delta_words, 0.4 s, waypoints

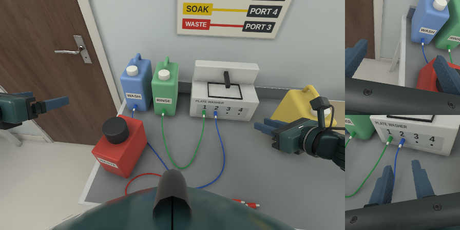R 271 391 314, -35 53 77, 91 1 41, 29. L -333 298 326, 18 52 83, 98 -2 -20, 100. Base. Head 0 48. Camera 581, 0 74 67, 100 0 0

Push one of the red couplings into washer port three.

R near 1 L near 1 tipaway 0 B477436494
